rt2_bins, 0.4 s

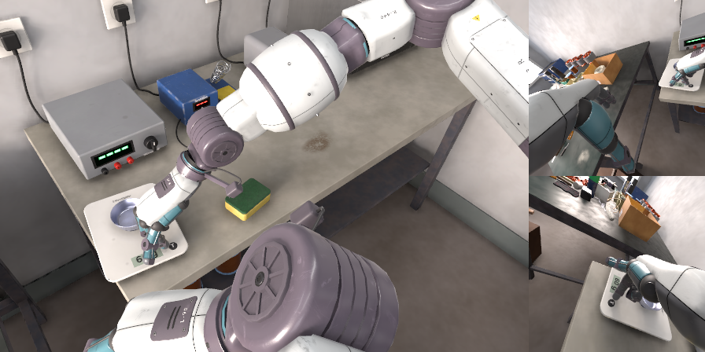R 801 -338 800, 0 0 -100, 87 50 0, 0, tips 80 107 104, 24 70 156, 8 54 93. L 678 -35 1016, 0 0 -100, -100 0 0, 119, tips 22 14 152, 30 -130 154, 6 -130 154. Camera 593 110 1476, 4 -69 -72, -99 -10 5

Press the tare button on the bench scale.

0 128 128 122 128 128 128 255 128 127 126 128 126 128 128 128 128 128 128 128 128 128 128 0 128 128 128 128 128 128 128 128 128
